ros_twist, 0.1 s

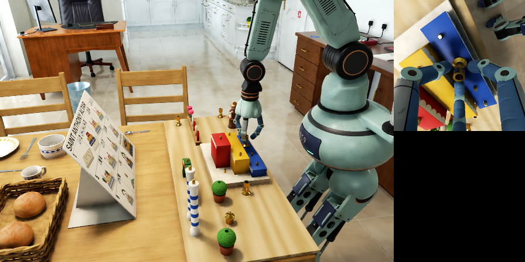R 291 -39 103, 2 -1 -100, -49 87 -2, 30, tips 0 -23 147, 20 11 147, -20 12 146. Base. Camera 636 922 663, -15 -87 -47, -98 18 -2

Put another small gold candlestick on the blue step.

twist: {linear: {x: 0.000, y: 0.000, z: 0.055}, angular: {x: 0.00, y: 0.00, z: 0.00}}
gripper: {position: 0.031}
thumb: {thumb_x: 0.000, thumb_y: 0.000, thumb_z: 0.000}
index: {index_x: 0.000, index_y: 0.000, index_z: 0.000}
middle: {middle_x: 0.000, middle_y: 0.000, middle_z: 0.000}
cmd_vel: {linear: {x: 0.000, y: 0.000}, angular: {z: 0.00}}
